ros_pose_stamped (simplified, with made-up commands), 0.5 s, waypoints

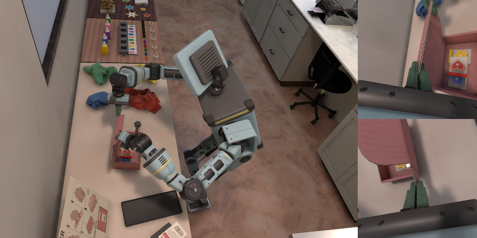R 613 -102 177, 7 37 -93, 98 -21 -1, 2. L 630 92 227, 46 -67 -58, -70 14 -70, 2. Base. Camera 673 952 1382, -25 -61 -75, -97 23 13
right_pose: {position: {x: 0.6132, y: -0.1023, z: 0.1768}, orientation: {x: -0.765, y: -0.615, z: -0.144, w: 0.125}}
right_gripper: {position: 0.0018}
left_pose: {position: {x: 0.6296, y: 0.0921, z: 0.2272}, orientation: {x: -0.473, y: 0.754, z: -0.456, w: 0.018}}
left_gripper: {position: 0.0022}
base: {forward: 0.0000, left: 0.0000, turn_left: 0.000}

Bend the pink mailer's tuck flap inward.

right_pose: {position: {x: 0.6129, y: -0.1022, z: 0.1753}, orientation: {x: -0.764, y: -0.616, z: -0.144, w: 0.127}}
right_gripper: {position: 0.0002}
left_pose: {position: {x: 0.6215, y: 0.0940, z: 0.1978}, orientation: {x: -0.241, y: 0.644, z: -0.666, w: 0.290}}
left_gripper: {position: 0.0002}
base: {forward: 0.0000, left: -0.0003, turn_left: 0.000}
